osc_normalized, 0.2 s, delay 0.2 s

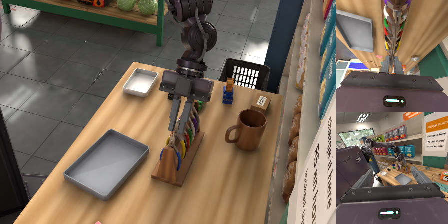R 314 -110 400, -4 100 -7, 99 3 -15, 110. L 424 439 145, 38 -40 -83, 73 69 0, 12. Camera 964 111 729, -66 37 -65, 45 89 5

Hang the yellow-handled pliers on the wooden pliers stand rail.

[0.000, 0.000, 0.000, 0.000, 0.000, 0.000, -1.00, 0.003, 0.000, -0.022, 0.000, 0.000, 0.000, 0.80]
